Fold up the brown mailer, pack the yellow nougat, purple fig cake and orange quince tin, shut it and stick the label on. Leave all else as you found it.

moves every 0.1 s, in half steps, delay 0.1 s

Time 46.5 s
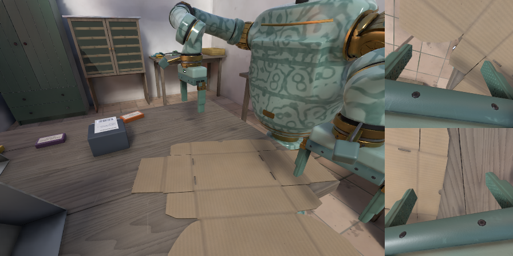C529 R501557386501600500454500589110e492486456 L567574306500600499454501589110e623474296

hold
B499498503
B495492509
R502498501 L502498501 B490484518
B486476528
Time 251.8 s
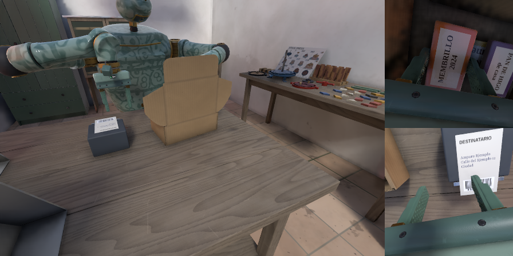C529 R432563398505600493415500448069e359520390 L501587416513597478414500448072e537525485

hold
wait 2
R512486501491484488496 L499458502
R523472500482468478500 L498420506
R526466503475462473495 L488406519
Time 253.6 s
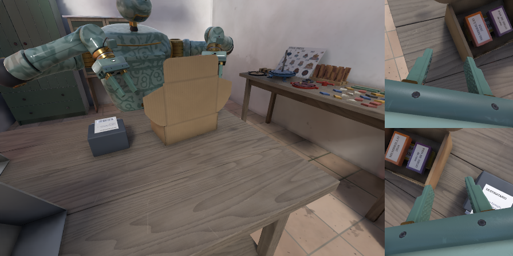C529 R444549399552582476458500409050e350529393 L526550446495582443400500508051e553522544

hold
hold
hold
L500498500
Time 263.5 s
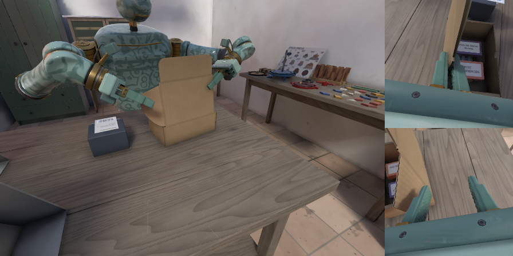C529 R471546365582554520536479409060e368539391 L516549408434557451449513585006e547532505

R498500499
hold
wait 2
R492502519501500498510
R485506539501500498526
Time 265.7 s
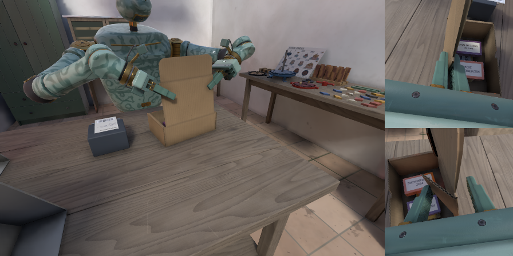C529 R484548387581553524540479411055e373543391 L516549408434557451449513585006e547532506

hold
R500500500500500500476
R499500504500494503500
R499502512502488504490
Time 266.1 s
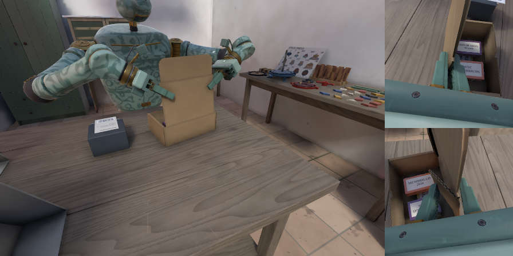C529 R483548387581553524540479411023e373543391 L516549408434557451449513585006e547532506

R501504511503482505490
R503504505504480508493
R503502502502488507487
R504502501499498502500
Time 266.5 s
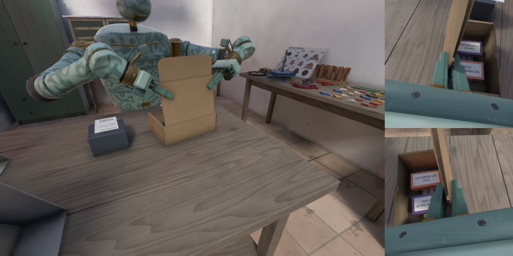C529 R483548388574556536552484416008e378541391 L516549408434557452450514585006e547532505

hold
hold
R495506516481500488500 L489508514485498490500
R485512532463500479500 L479514530466498478500
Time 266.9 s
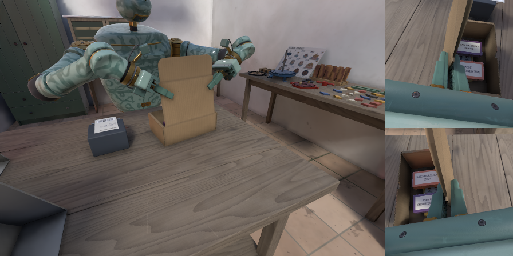C529 R483548389576556534552479417008e376542391 L515549409436557449450519584006e548533508

R481516541457500474500e436534511 L475520539459498475500
R483520538457500474500 L477524536459500475500e511532577
R484524536457500474500 L480530532457500477500e506532573
R483526535457498474500 L480532532457500477500
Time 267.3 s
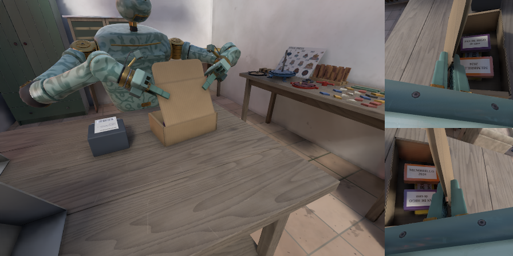C529 R478553396586548515544443430008e363550394 L511553416447549431457555572006e551540525

R484528533457498474500 L479534530459500478500
R487526530461498475500 L483534525463500479500
R493516522477498484500 L489522517479500488500
hold
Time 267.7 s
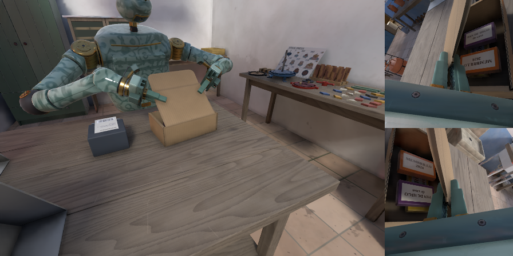C529 R475558401593537503533420449008e355558400 L508559422453537420469578554006e550546536

L497504500500500503500
hold
hold
R499500504501498498522
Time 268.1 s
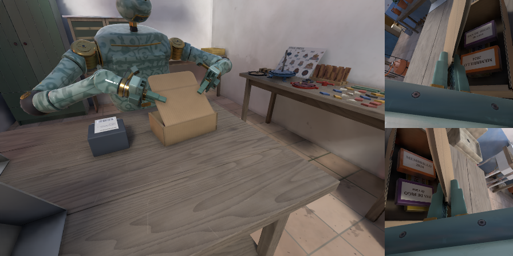C529 R475558402593537503533420449008e355558400 L508559422453537420469578554006e550546536

R495500503501498498532
R479504494
R458506482
R438504469
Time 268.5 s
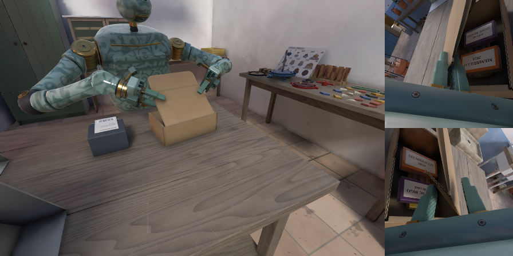C529 R471559400593536504533420449040e349557401 L507559422453537420469578554006e550546536

R430494460
R446466468503502500500
R470438479508508503500
R489426491521522509500
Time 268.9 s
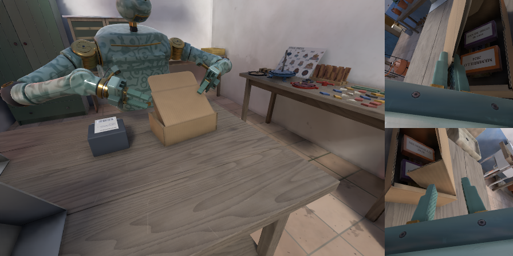C529 R460552394593537503532422447040e338548402 L507559422453537420469578554006e550547536

R498430499536538513497
R512438514543550516500
R528448529546552516489
R540456539548554517500
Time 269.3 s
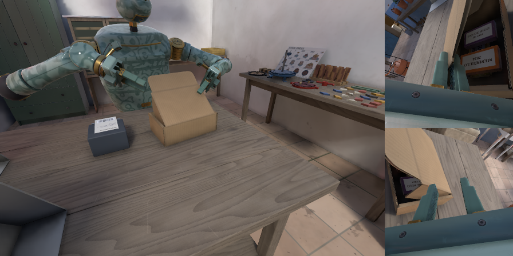C529 R462539397587548486518445418026e348541395 L507559422453537420469578554006e550547536

R545462546548556517489
R546464549548556517500
R545468550548554517492
R545472553548554517500
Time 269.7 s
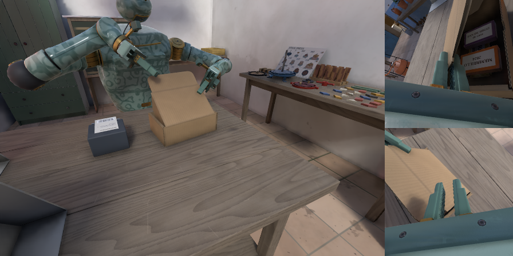C529 R472532407572565475486478403003e375525388 L507559422453537419469578554006e550547536

R545474556549556518495
R548484555550556517500
R552498556550556517500
R554516555549554515500
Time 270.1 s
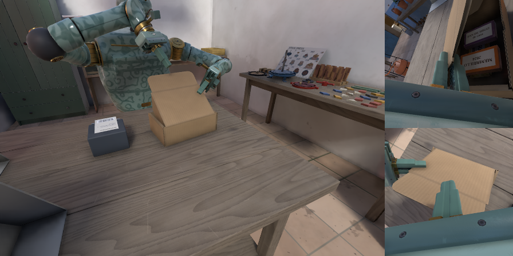C529 R482529419551583477449508414000e396505393 L507559422453537419469579554006e550547536

R554528555549552515500
R553534552543546513500
R556534549533536510500
R541524535521522506500
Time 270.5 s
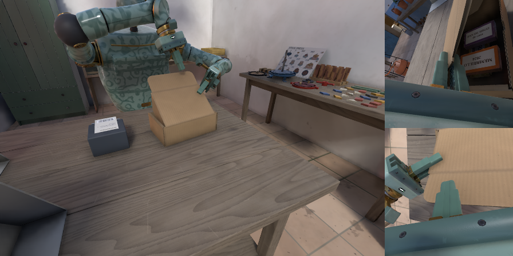C529 R494536430536593489422523441000e412499402 L507559422453537419469579554006e550547536

R518510516
hold
R498500499501500498500
R500500500
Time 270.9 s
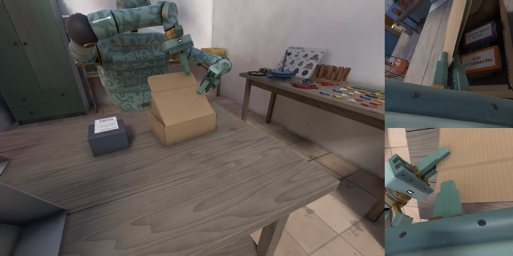C529 R496537432534594492420525446000e415500403 L507559422453537420469579554006e550547536

R495506506501498498500
R489516517500498497500
R483528525
R482538529
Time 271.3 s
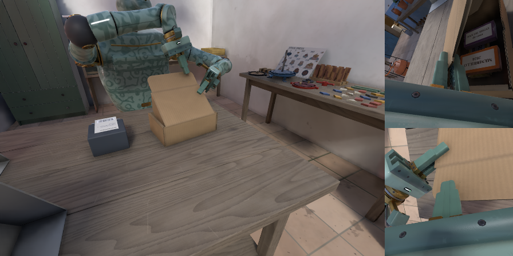C529 R494540435536593492420525445000e414501402 L507559422453537420469579554006e550547536

R486550525495498496500e503532492
R491562518489498491500
R496566505483500489500
R505562491480500490500
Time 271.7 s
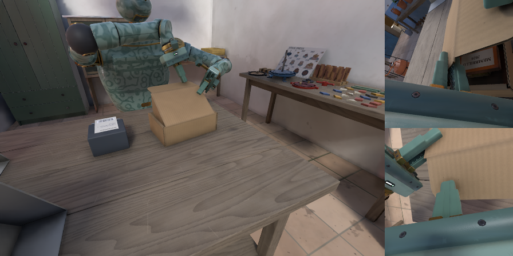C529 R493552438541590484422526443000e415507401 L507560422453537420470579554006e550547536

R509550482480500490500
R513538477480500490500
R517530472480500490500
R518524471480500490500
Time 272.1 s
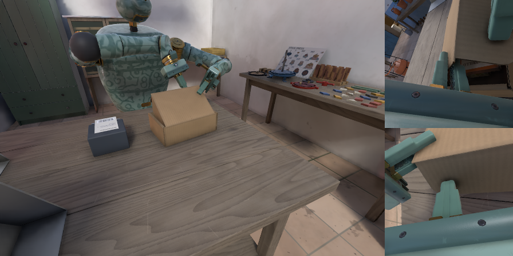C529 R495560434549583471424523439000e416512401 L507559422454537420470579554006e550547536

R515516474486500492500 L500498500
R513512477
R508514483 L498504503494500501500
R503520492 L497512508487500495500
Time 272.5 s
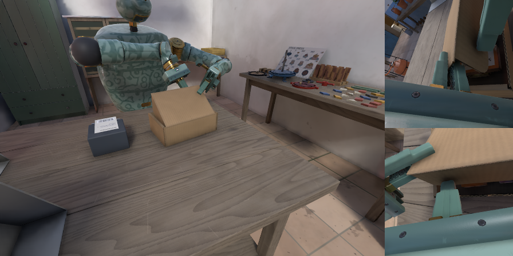C529 R498563430552579466425523437000e416515400 L507560422454536419470580552006e550547536

R500522500 L494518511483500492500
R499522502 L494520511482500491500
R496518505 L494522511482500491500
R497514508 L494524511482500491500
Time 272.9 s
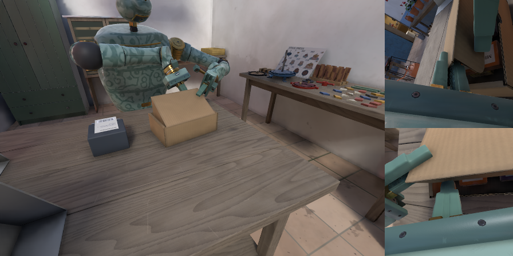C529 R497568431551579467425522438000e416518400 L506563423457527414477589540006e548551541

R498506506 L495520509488500496500
hold
hold
hold
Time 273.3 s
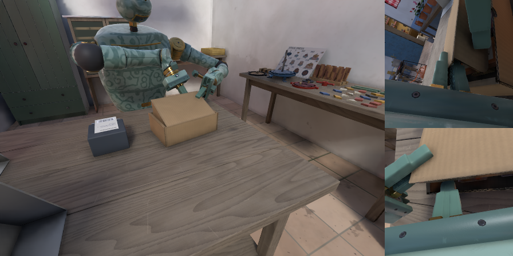C529 R497569432551579467425522438000e417519401 L506565424458523412480592534006e547553542

R478474503503502505500
R455448503509502512500
R443438486512502514500
R440444466513502515500
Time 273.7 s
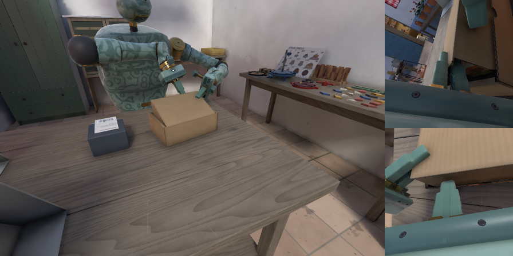C529 R489561432546584471423521440000e411511398 L506565424458523412480592534006e547553542

R447450451512504517500 L499504502
R462458442512504517500
R496482434513502515500e473506489
R525510429515502517500e504530495 L499504502502500501516
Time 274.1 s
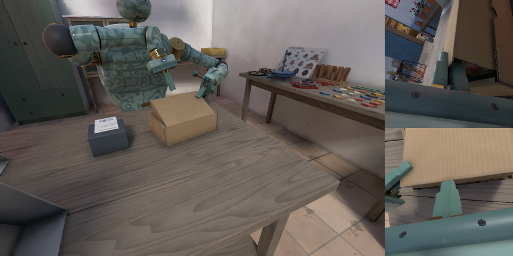C529 R481553420536591479420518443000e400507394 L506565424458524412480592534006e547553542

R532540439512502517500 L500502503
R525556456510502516500 L502498504500500503500
R513538477 L502496504
R503514492502500501500 L506496505
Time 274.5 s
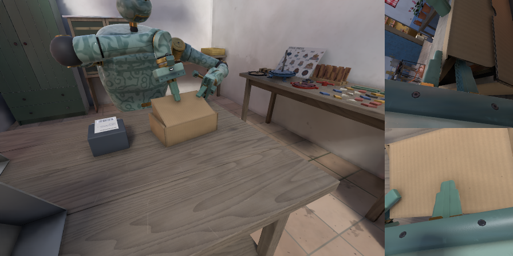C529 R487561410526596486418514445000e404514395 L506565425458524413479591535022e547553543

R501508498500500500500 L523498513
L541498525
L558498536
L565498541
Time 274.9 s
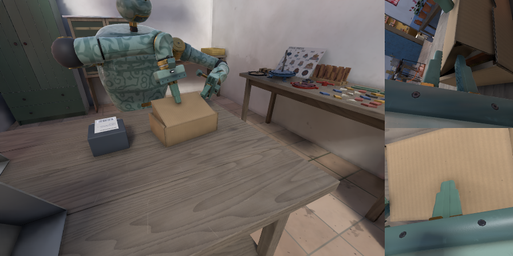C529 R487562410526596486418514445000e405515395 L514565430458524413479591535022e547551549

L542498528
L514500508
hold
hold
